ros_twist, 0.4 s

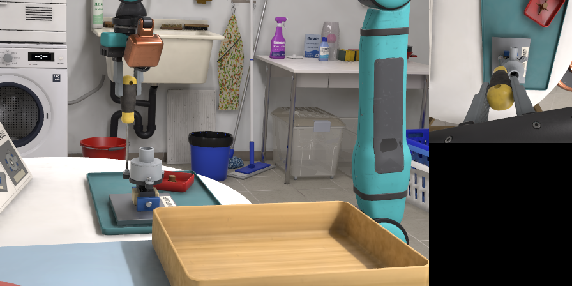R 634 -73 981, 0 0 -100, -97 -24 0, 31. Camera 874 1430 1217, -27 -94 -22, -96 27 5

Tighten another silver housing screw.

twist: {linear: {x: -0.001, y: 0.000, z: -0.015}, angular: {x: 0.00, y: 0.00, z: -1.21}}
gripper: {position: 0.023}
